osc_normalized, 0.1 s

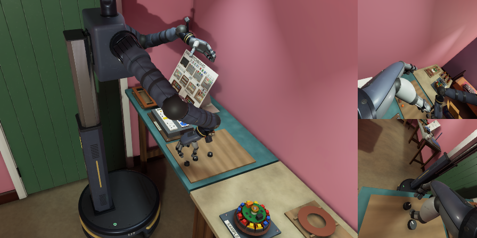R 276 -400 873, 0 0 -100, -89 45 0, 36, tips 15 21 124, 23 72 126, 6 72 125, -10 40 66, -21 39 60. L 486 -99 1228, -38 -85 -36, -92 38 5, 96, tips 15 12 123, 21 -106 124, 4 -106 125, -13 -107 122, -28 -104 102. Base. Camera -242 -1384 1853, 35 74 -57, 91 -41 3

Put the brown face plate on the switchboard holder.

[0.000, -0.001, -0.004, 0.000, 0.000, 0.000, 0.24, 0.000, 0.000, 0.000, 0.000, 0.000, 0.000, 0.000, 0.000, 0.000, 0.000, 0.000, 0.000, 0.000, 0.000, 0.000, 0.000, 0.000, 0.000, 0.000, 0.000, 0.000, -1.00, 0.000, 0.000, 0.000, 0.000, 0.000, 0.000, 0.000, 0.000, 0.000, 0.000, 0.000, 0.000, 0.000, 0.000, 0.000, 0.000, 0.000, 0.000]
